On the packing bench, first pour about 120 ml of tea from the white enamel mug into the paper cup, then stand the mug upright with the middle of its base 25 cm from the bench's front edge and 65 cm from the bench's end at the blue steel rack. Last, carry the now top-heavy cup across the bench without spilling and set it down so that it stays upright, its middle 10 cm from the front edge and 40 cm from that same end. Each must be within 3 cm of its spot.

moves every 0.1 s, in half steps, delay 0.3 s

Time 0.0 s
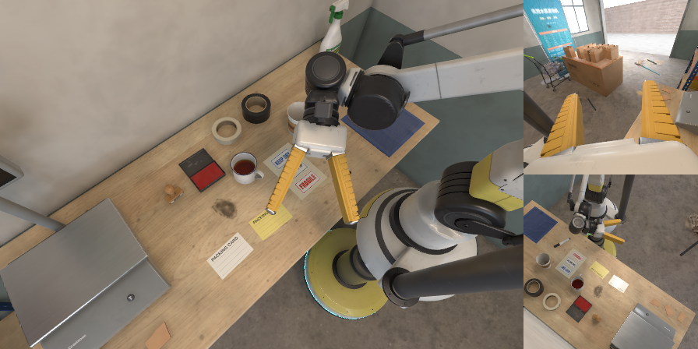C563 R519611284489530405401491509111e612541303

hold
R500504500
R500514500e500514500
R500526500e503530499
R500538500e500540500
R500548500e495542502
R500552500e492542504
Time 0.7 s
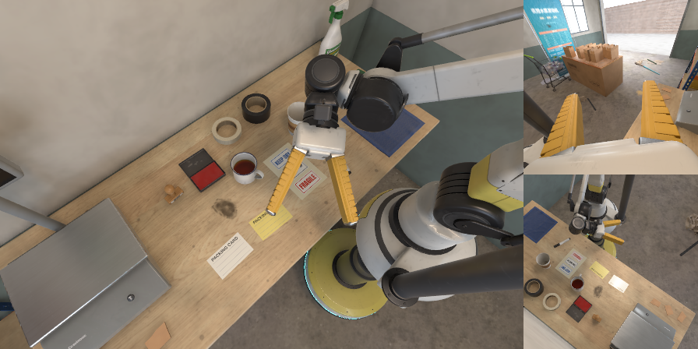C563 R519613284489530405401491509111e612541304

R500548500e495540502
R500538500e500538500
R500538500e503538499
R500540500e500540500
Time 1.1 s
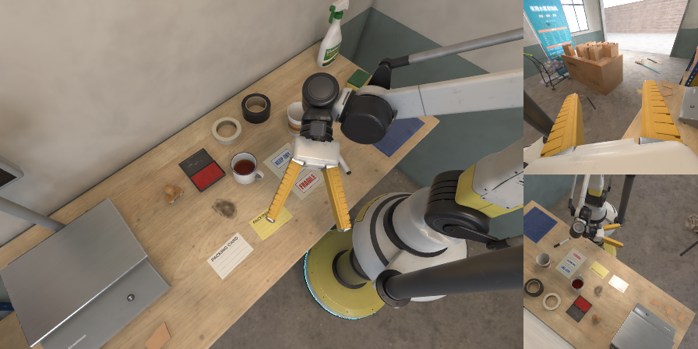C563 R519624284489530405401491509111e611551304

R500538500e503540499
R500538500e503540499
R500538500e503540499
R500540500e500540500
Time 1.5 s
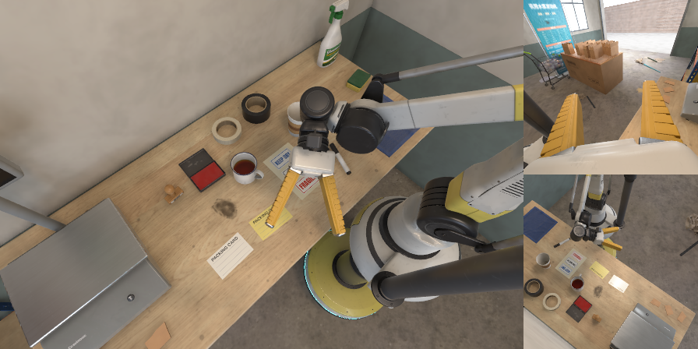C563 R519632284489530405401491509111e611559304

R500540500e500540500
R500538500e500540500
R500534500e505542498
R500522500e508536494
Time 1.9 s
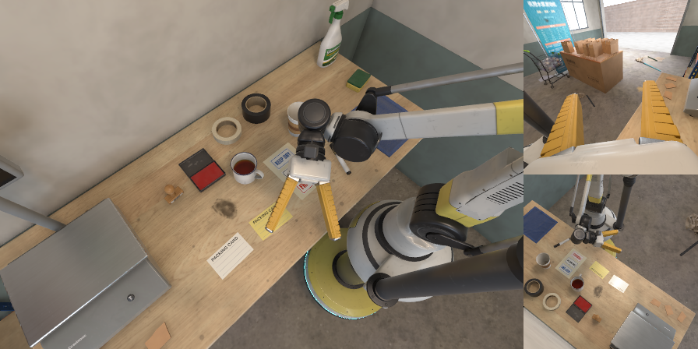C563 R520641284489530405401491509111e611568304

R500508500
R500502500
hold
hold
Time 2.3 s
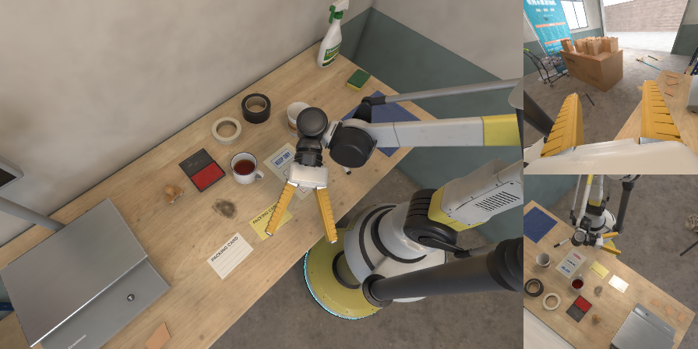C563 R519647284489531405401491509111e612577303

hold
R499502504500504500500
R497506509503508499500
R496508518503514499500
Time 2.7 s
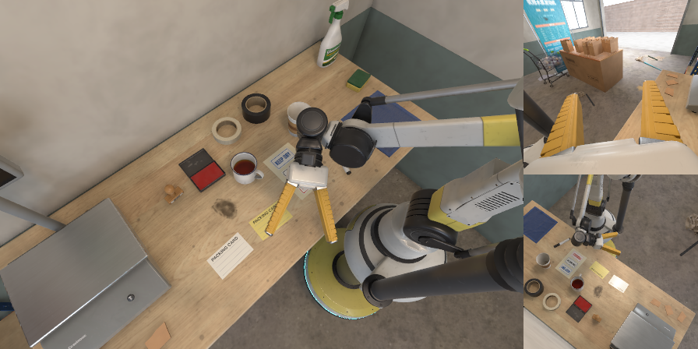C563 R519647284489530405401491509111e612577303

R495512528503520499500
R491516537505526498500
R489520543508532496500
R491520545506534496500
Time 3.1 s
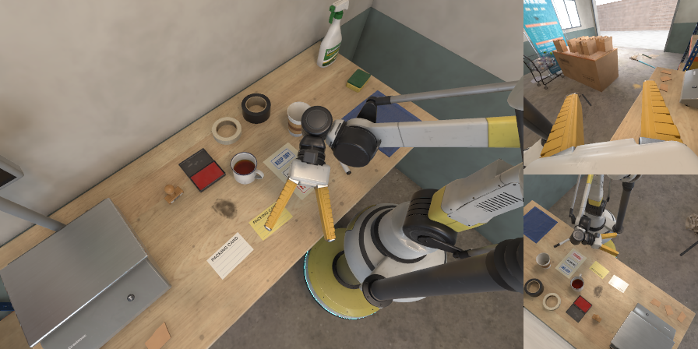C563 R519648287481532407402491517111e614577302

R490522547506536496500
R487522550506536496500
R489520549506536494500
R489520549506538494500
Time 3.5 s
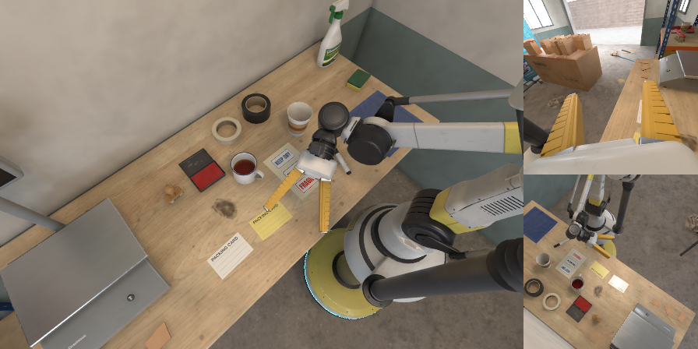C563 R517652297461536415408493539111e618577299

R489522549506538494500
R489522551506538494500
R489522551504538493500
R489520549504536493500
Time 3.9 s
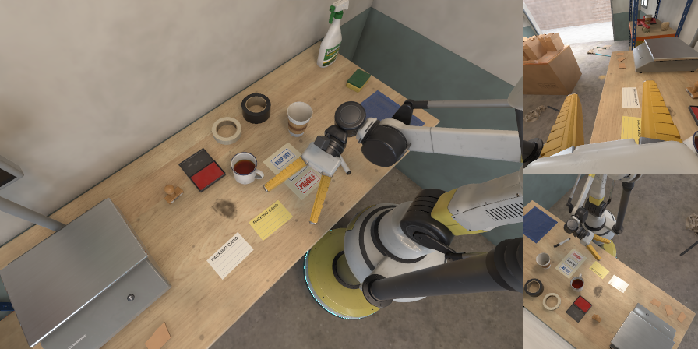C563 R514657308441541430422494562111e624578293

R489522549504536493500
R489522549503538492500
R491520550503538492500
R491522552503538492500
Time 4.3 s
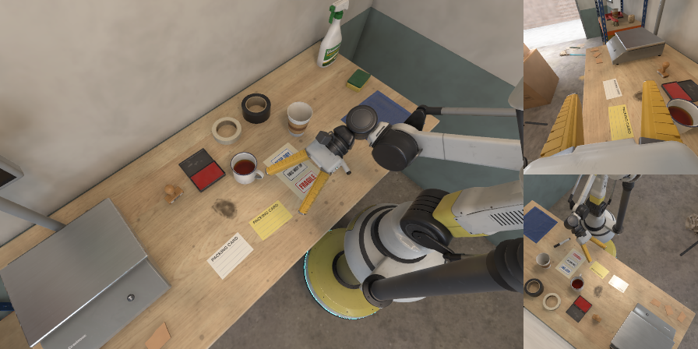C563 R511662319427546450442496581111e628580288

R489522549503536492500
R489520549501536492500
R491520550501538492500
R493522551501538492500
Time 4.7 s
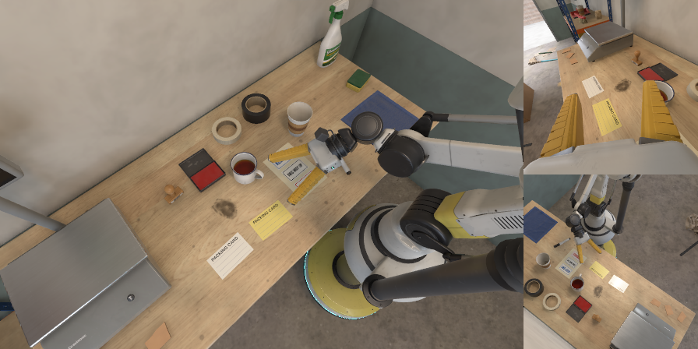C563 R509666330419551472466498594111e631581285

R491522550500536494500
R489524549500534494500
R489528545500532494500
R485534537500526494500
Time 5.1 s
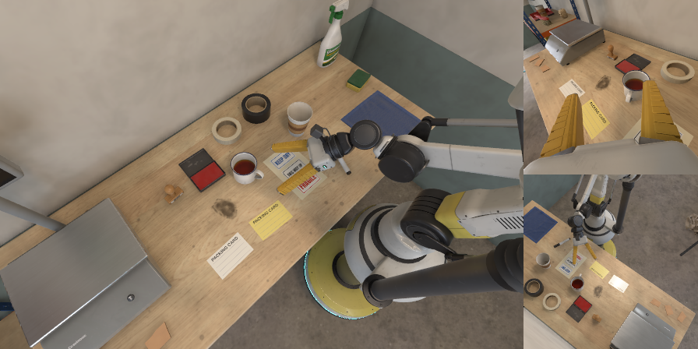C563 R507671341417556494492499600111e633581286

R482538528499520496500
R480540521499514497500
R483536513499508497500
R489528507
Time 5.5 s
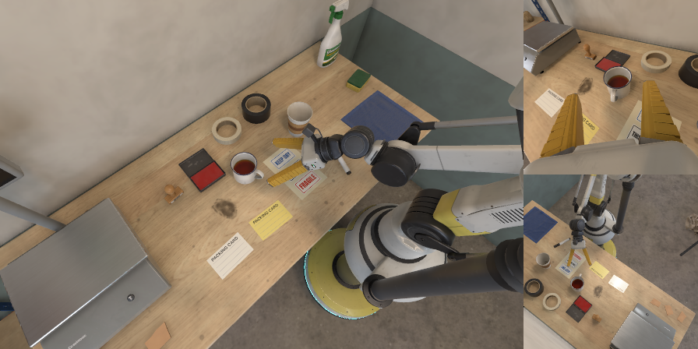C563 R504678350420559511513500599111e628579291

R493518502
hold
hold
R500500500
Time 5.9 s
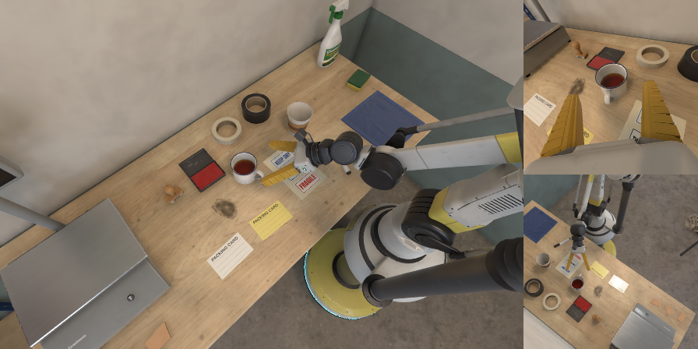C563 R501685353421560515519501598111e617577300

hold
hold
R495506502
R487516506
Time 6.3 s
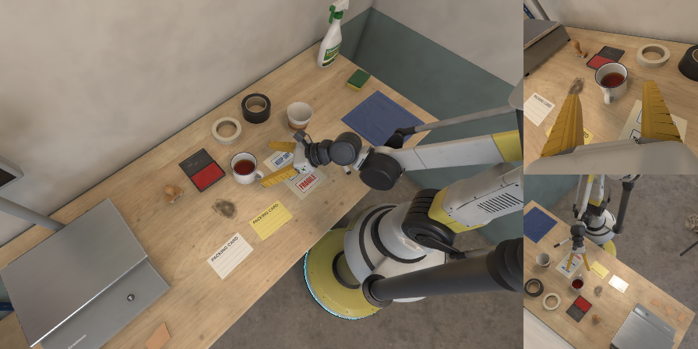C563 R501685353421560515519500598111e615577301

R475528511501502498500
R464538513
R450546517500502500500
R444550517
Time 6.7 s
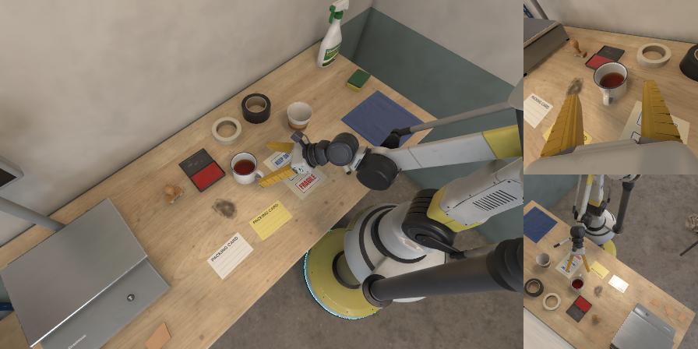C563 R499688354421560515519500598111e612577303

R445546513
R452538511
R466526507
R477518505
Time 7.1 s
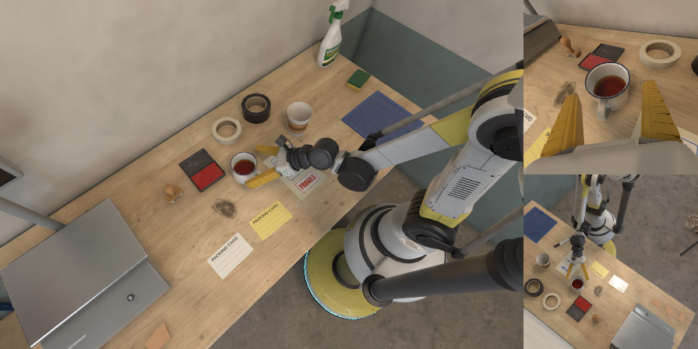C563 R488698357421560516520500598111e592579315

R489508502
R493504502
hold
hold
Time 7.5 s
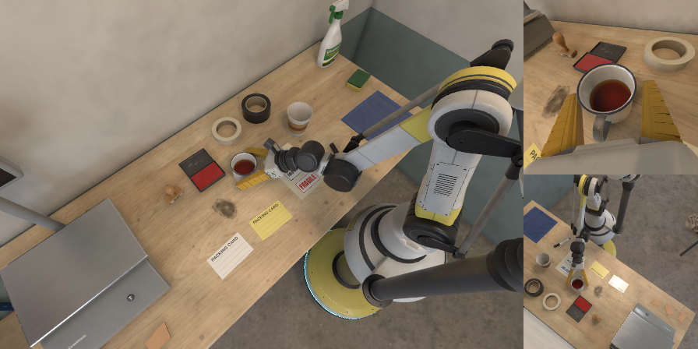C563 R480703358422560516520500598111e580583321

R500500500500500500460
R500500500500500500460
R500500500500500500460
R500500500500500500460
R500500500500500500460
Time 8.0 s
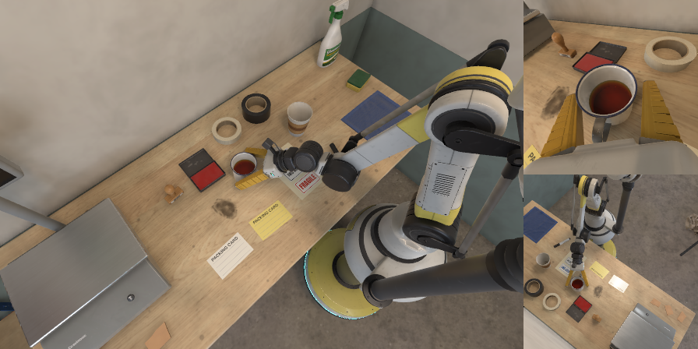C563 R480704358422560516520500598111e579584321

R500498500500500500490
R502498501500500500490
R502490501500500500490
R502482501
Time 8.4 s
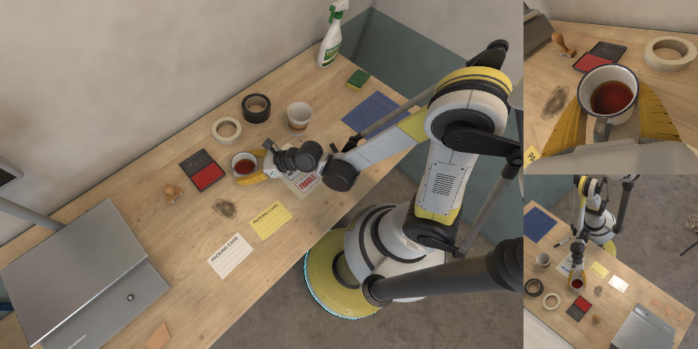C563 R480704358422560516520500598079e579584321

R508468503
R514454507
R527444514500502500500
R537440521
